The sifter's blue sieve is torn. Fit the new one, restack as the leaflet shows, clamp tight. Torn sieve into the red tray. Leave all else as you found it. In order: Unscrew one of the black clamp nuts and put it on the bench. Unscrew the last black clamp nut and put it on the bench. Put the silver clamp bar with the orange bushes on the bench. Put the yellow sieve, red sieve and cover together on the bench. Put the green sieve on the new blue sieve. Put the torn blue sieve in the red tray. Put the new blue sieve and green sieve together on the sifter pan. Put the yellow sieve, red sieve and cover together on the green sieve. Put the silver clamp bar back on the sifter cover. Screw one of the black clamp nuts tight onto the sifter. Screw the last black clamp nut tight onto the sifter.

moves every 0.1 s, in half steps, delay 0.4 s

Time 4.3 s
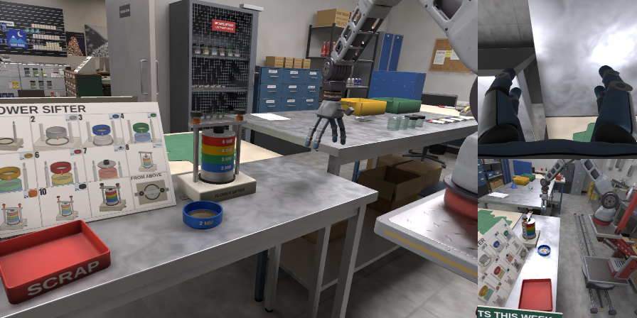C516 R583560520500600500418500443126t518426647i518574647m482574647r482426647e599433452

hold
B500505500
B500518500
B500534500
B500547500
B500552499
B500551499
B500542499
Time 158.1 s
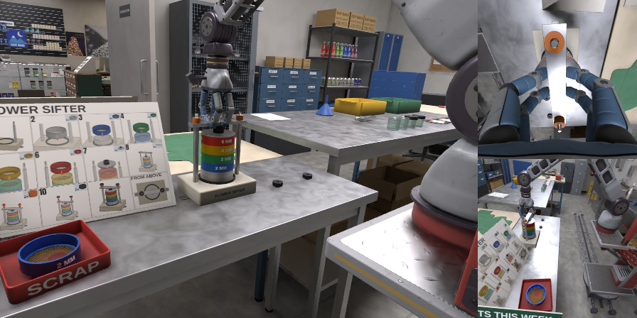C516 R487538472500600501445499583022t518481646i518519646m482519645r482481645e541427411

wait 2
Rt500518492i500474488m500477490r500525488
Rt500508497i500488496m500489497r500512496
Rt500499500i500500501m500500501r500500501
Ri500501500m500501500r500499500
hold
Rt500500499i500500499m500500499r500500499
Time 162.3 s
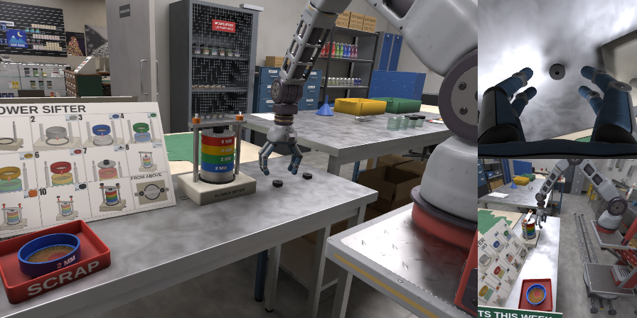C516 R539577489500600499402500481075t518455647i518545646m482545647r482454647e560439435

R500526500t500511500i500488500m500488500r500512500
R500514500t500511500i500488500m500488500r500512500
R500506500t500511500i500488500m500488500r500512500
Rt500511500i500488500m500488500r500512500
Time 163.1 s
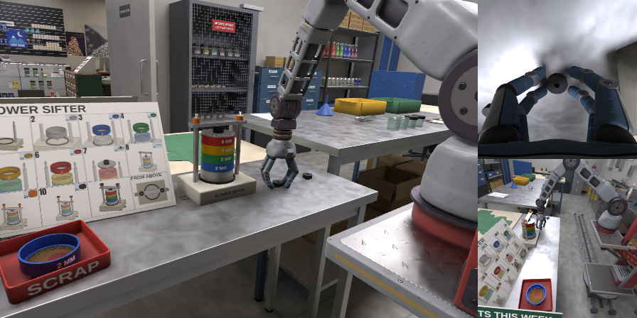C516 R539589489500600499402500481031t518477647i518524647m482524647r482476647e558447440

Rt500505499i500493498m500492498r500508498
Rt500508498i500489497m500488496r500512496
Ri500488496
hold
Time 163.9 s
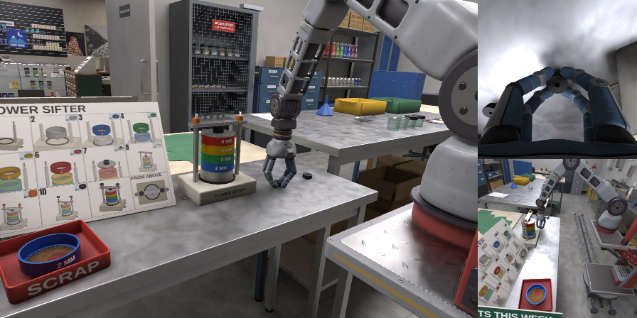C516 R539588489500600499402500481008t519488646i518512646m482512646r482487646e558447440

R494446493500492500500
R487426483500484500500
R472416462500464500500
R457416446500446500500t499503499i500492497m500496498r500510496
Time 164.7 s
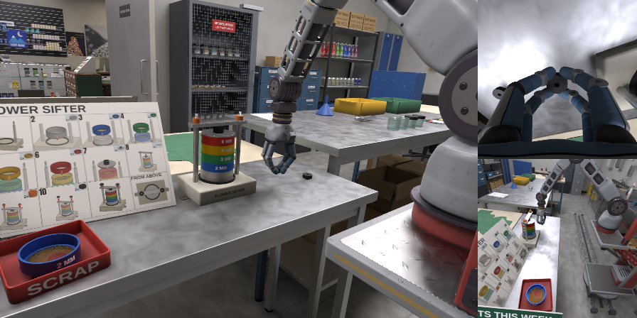C516 R536573485500600500406500467004t519491645i518511645m482507644r482487646e558435431

R429418444498424499500t499506497i500487494m500491496r500514494
R420420455498424501500t499507497m500490496
R411422468498424501500i500487494r500515494
R403428482500422500500
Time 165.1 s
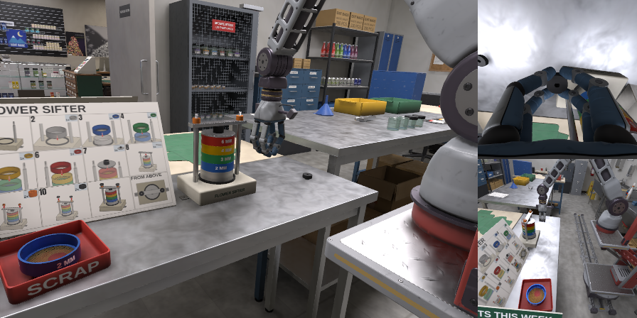C516 R524555471500600501433500426005t519490645i518511645m482507644r482488646e556422415

R397434497500424500500
R393440506498428501500
R399448511498436501500
R412458511500444500500
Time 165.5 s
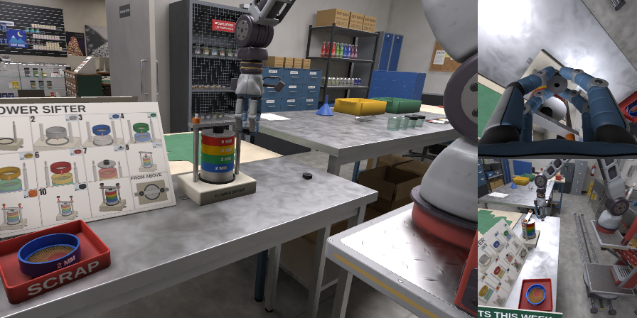C516 R507538461500600500483500401005t520490645i518511645m482508644r482488646e553415403

R434478511501456502500
R454498507501470502500t498506498i500489496m500492496r500512495
R474514505500484500500t498505498i500491497m500493497r500510496
R488524501500492500500t498504498i500492497m500494497r500509496
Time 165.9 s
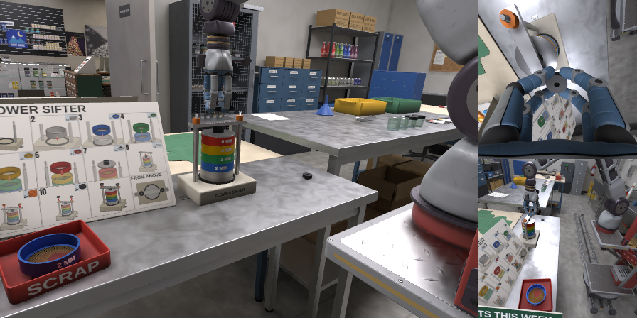C516 R485525461500600500535500406005t520490645i518511645m482508645r482488646e545419402

R498518501
R500506500
hold
hold
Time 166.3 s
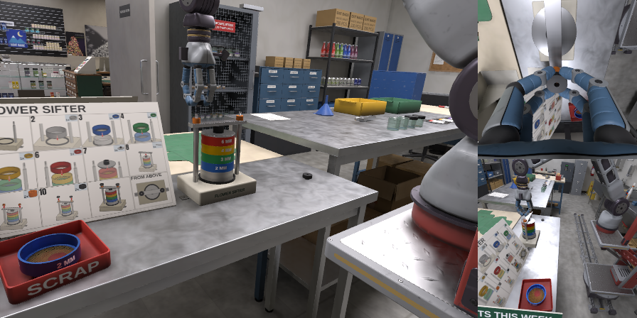C516 R474523463500600500557500418006t520489645i518511646m482509645r482488646e538424404

R500502500
R500506500
R500510500
R500510500
R500510500
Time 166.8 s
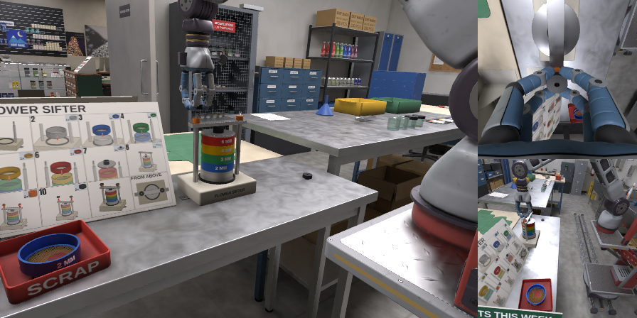C516 R474525463500600500558500418006t519489645i518511646m482509645r482488646e538424404

R500510500
R500512500
R500512500
R500508500
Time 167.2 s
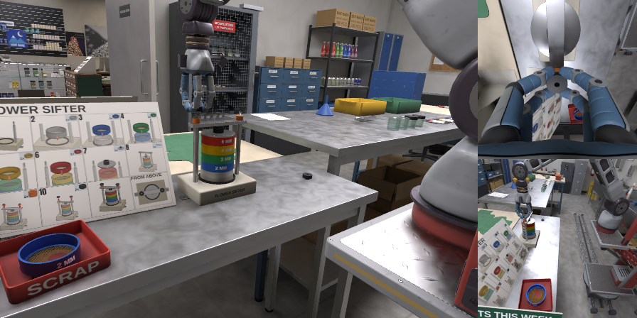C516 R474527463500600500558500418006t519489645i518511646m482509645r482488646e537425405

R500500500t499506498i500490496m500492497r500511496
Ri500489495m500490496r500512495
hold
hold
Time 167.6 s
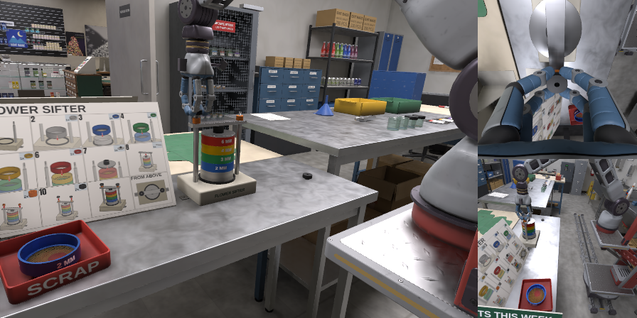C516 R474529463500600500558500418006t519489645i518511646m482509645r482488646e537426405

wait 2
R502500501500550500500t499505498i500491496m500492497r500510496
R502500501500600500500m500493497r500509496
R502500501500620500500m500492497r500510496
R502500501500622500500t499507497i500489495m500490496r500512495
R502500499500622500500i500488494m500489495r500513494
R502500499500622500500t499508497i500487494m500488495r500514494
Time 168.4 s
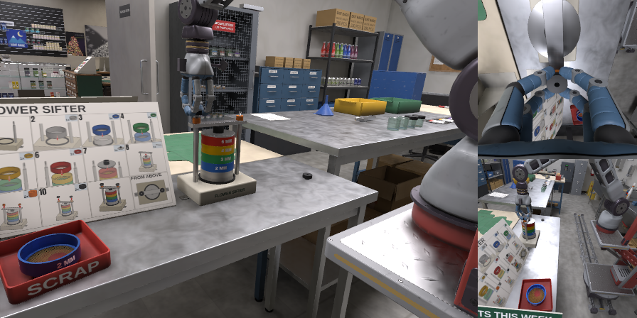C516 R474529463500600500546500411005t520489645i518511645m482509645r482488646e537426405

R502500499500624500500
R502500501500624500500
R502500499500622500500
R502500499500622500500
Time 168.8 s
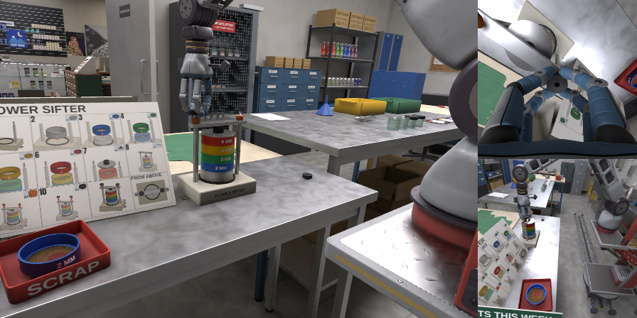C516 R474529463500600500461500408005t520490645i518511645m482509645r482489646e537426405

R502500499500622500500
R502500499500624500500
R502500499501624502500
R502500499501622502500
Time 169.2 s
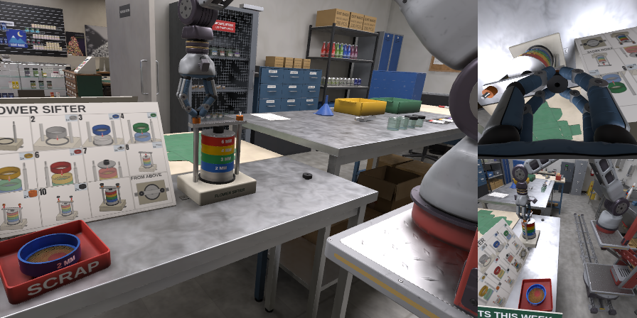C516 R474529463500600500407500463005t520490645i518511645m482510645r482489646e537426405

R502500499500622500500t499506497i500488495m500489496r500512495
R502500499500622500500
R502500499500622500500
R502500499500622500500
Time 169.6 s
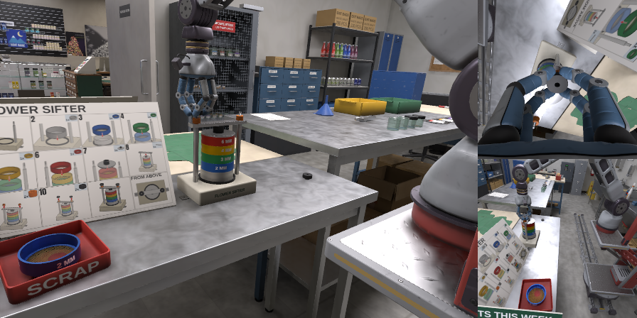C516 R474529463500600500413500549005t520490645i518511645m482510645r482489646e537426405

R500500500500622500500
R500500500500622500500t499507497i500487494m500488495r500513494
R500500500500622500500
R500500500501622502500
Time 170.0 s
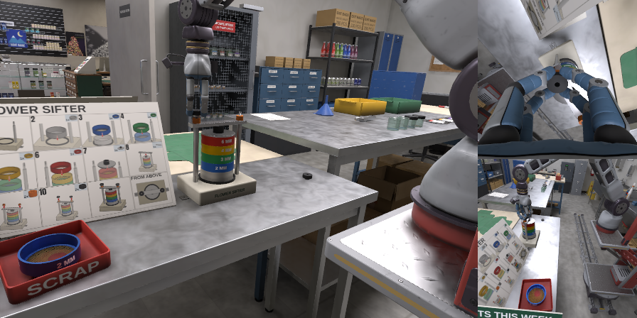C516 R474529463500600500495500600005t520490645i518511646m482509645r482489646e537426405

R500500500501622502500
R500500500500622500500
R500500500500622500500
R500500500500614500500
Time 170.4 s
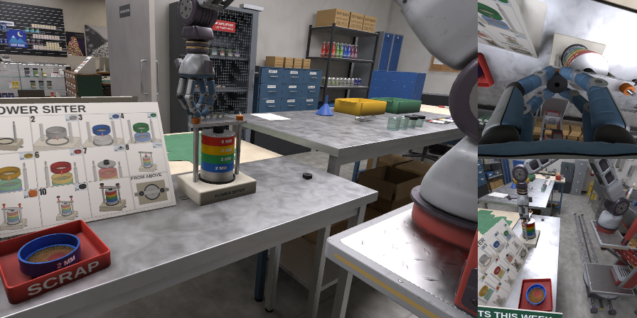C516 R474529463500600500567500574005t520490645i518511645m482509645r482489646e537426405

R500500500500574500500
hold
Rt498506497i500489495m500491496r500511495
Rt498504498i500492496m500493497r500509496
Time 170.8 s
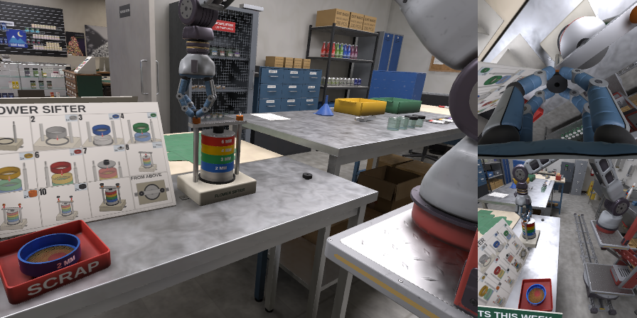C516 R474530463500600500600500494005t520490645i518511645m482509645r482489646e537425405

Rt499504498i500492496m500494497
Rt499501499i500496498m500498498r500505497
Rt499495501i500504501m500506501r500497500
Rt499491501i500509501m500511502r500492501
Rt499490501i500510501m500512502r500491501
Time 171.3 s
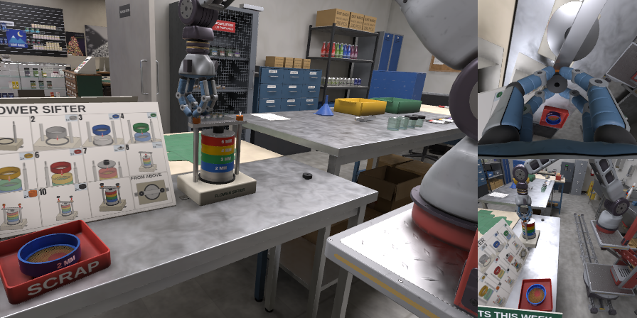C516 R474530463500600500588500452006t520489645i518511645m482509645r482488646e537425405

Rt499491501i500510501m500511502r500491501
R500502500500490500500t499497501i500505501m500505501r500495501
R500500500500450500500i500501500m500501500r500499500
R500500500500406500500t500501500m500499500
R500498500500384500500
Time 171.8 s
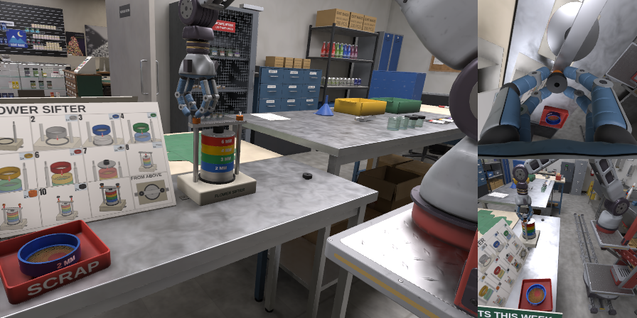C516 R474529463500600500588500452023t519480646i518519646m482519646r482481647e537425405

R500500500500378500500i500499500
R500500500500378500500
R500500500500378500500
R500498500500378500500
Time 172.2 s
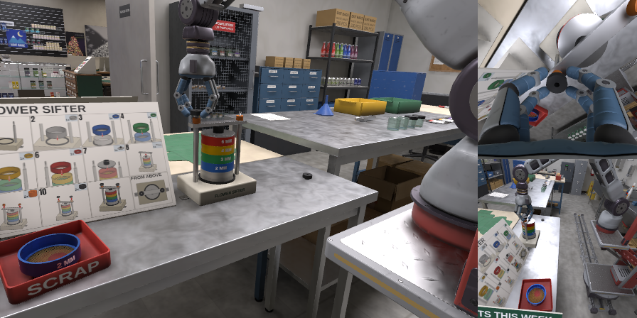C516 R474530463500600500600500497028t518478647i518522647m482522647r482478647e537425405

R500498500500378500500
R500500500500378500500
R500500500500378500500
R500500500500380500500
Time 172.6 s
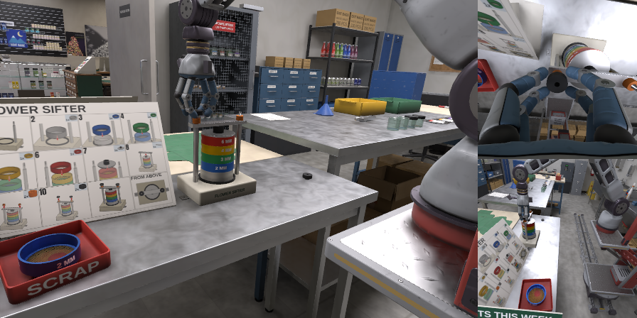C516 R474529463500600500565500576027t518479647i518521647m482521647r482478647e537426405

R500498500500380500500
R500500500500378500500
R500500500500378500500
R500500500500378500500
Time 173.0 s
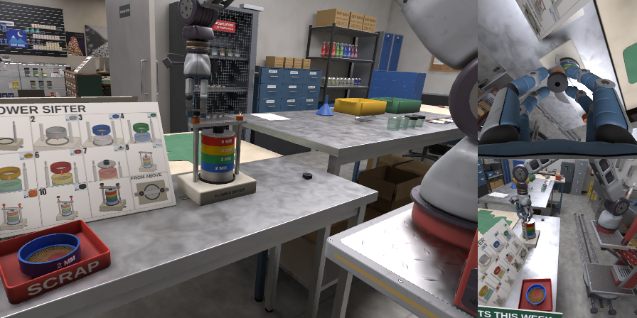C516 R474529463500600500492500600027t518479647i518521647m482521647r482478647e537425405

R500498500500378500500
R498498501500378500500
R498500501500378500500
R499500498500378500500
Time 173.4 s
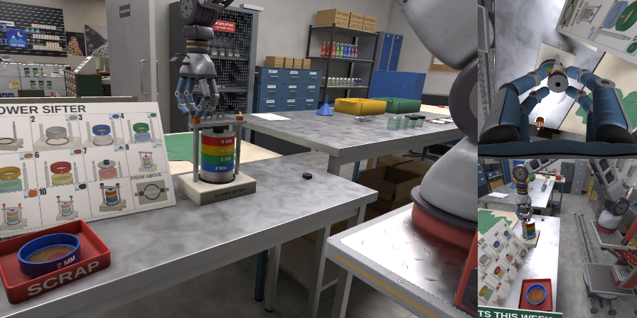C516 R474529463500600500412500547027t518479647i518521647m482521647r482478647e537425405

R499500498500378500500
R500498500500380500500
R500500500502380499500
R500500500502378499500
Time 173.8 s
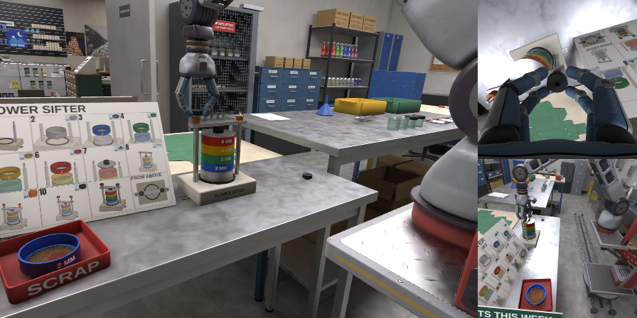C516 R474529463500600500408500460027t518479647i518521647m482521647r482478647e537425405

R500500500500378500500
R500500500500378500500
R500498500500386500500
R500498500500428500500
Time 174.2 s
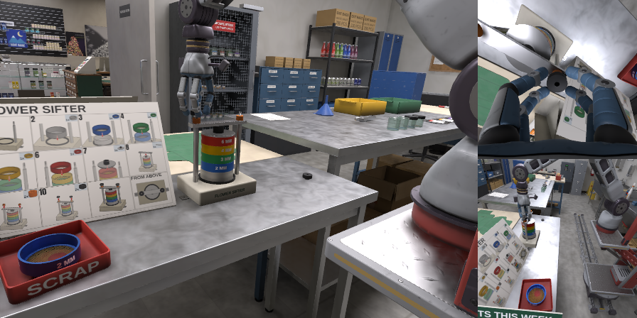C516 R474529463500600500474500404027t518479647i518521647m482521647r482478647e537425405

R500500500500474500500
hold
hold
Rt500503500i500497500m500497500r500504500
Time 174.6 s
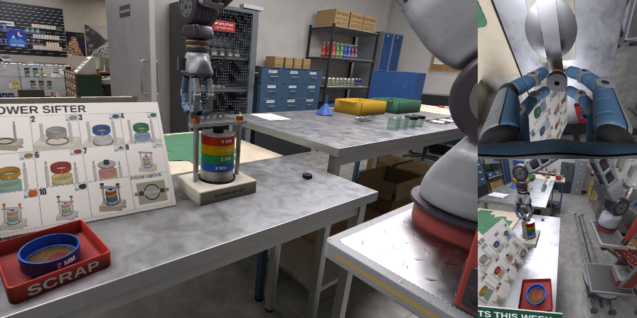C516 R474529463500600500554500416027t518479647i518521647m482521647r482478647e537425405

Rt500505500i500495500m500495500r500505500
Rt500505500i500495500m500495500r500505500
R500500500500508500500t500505500i500495500m500495500r500505500
R500500500500550500500t500501500i500495500m500495500r500505500
R500500500500596500500t500503499i500496499m500497499r500504499
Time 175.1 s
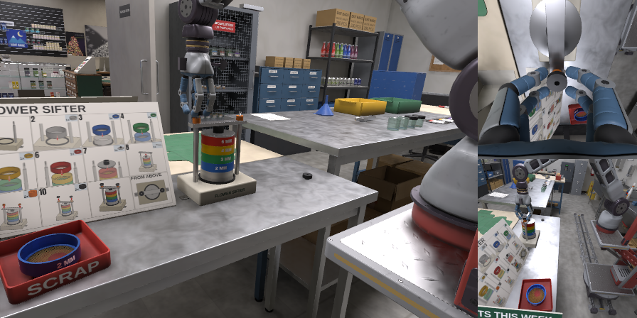C516 R474529463500600500558500418026t518479647i518521647m482521647r482479647e537425405

R500500500500618500500t500506498i500493497m500493497r500507497
R500500500500620500500t500510496i500489495m500489495r500511495
R500500500500622500500t500510496i500487494m500487494r500513494
R500500500500622500500t500509496i500487494r500514494
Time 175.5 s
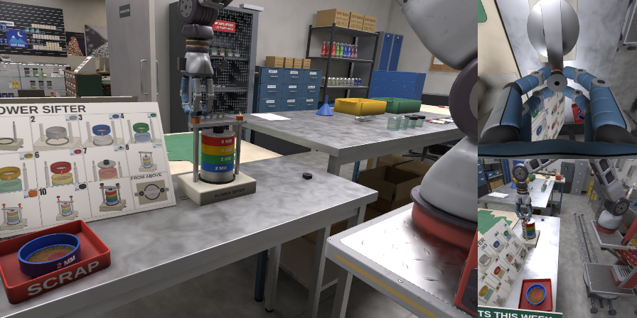C516 R474529463500600500545500411016t518484647i518515647m482515647r482485647e537425405

R500498500500622500500t500510496i500486494m500487495r500515494
R500498500500622500500
R502498499500622500500
R501498498500622500500i500486494
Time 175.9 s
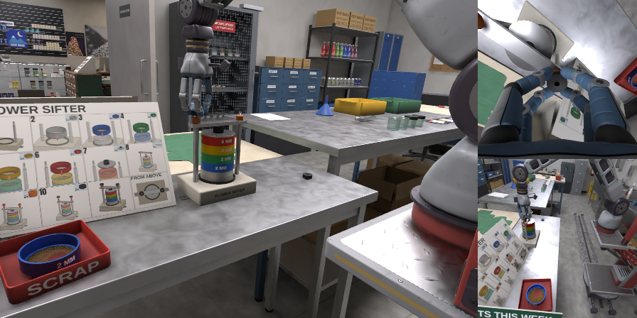C516 R474529463500600500471500404011t518486646i518513646m482512645r482487646e537425405

R499498498498622501500
R499498498499622502500
R501498498500622500500
R499498498500622500500
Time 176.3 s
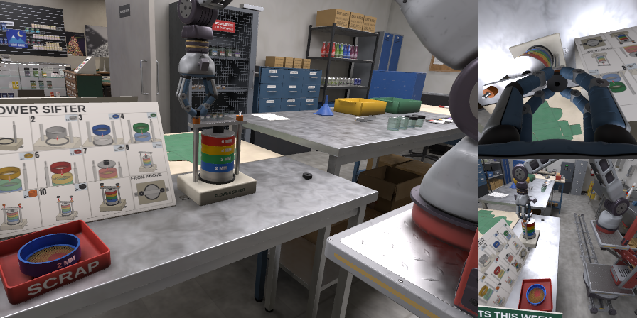C516 R474529463500600500404500474009t519488645i518512645m482511645r482488646e537425405

R499500498500622500500
R499498498500622500500
R499498498500622500500
R499500498500622500500
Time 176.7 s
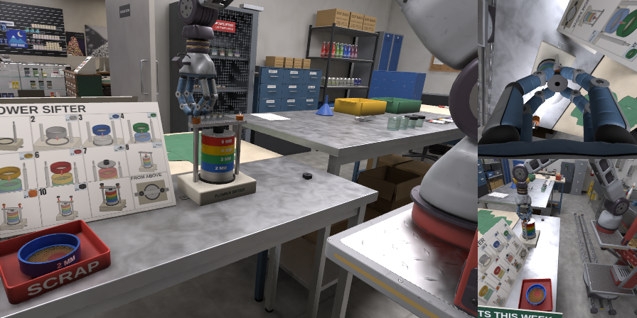C516 R474529463500600500413500550008t519488645i518512645m482512645r482488646e537425405

R499498498501622502500
R499498498501622502500
R499500498500622500500
R500500500500622500500
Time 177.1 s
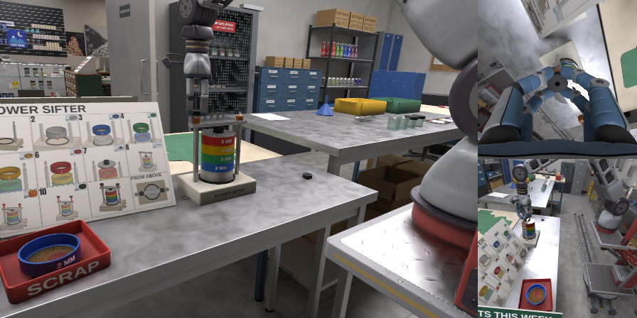C516 R474529463500600500496500600008t519488645i518513645m482512645r482489645e537426405

R500498500500622500500
R499498498500622500500
R499500498500622500500
R499500498500614500500i501485494m501486494r501514494
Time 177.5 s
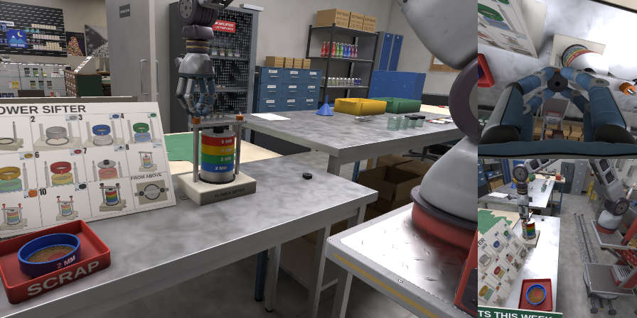C516 R474529463500600500575500566008t519488645i518513645m482511645r482489645e537425405

R500498500500572500500
R500498500500526500500
R500498500500504500500t499507498i501487495m501489496r501512495
Rt499505498i501490496m501491496r501510496
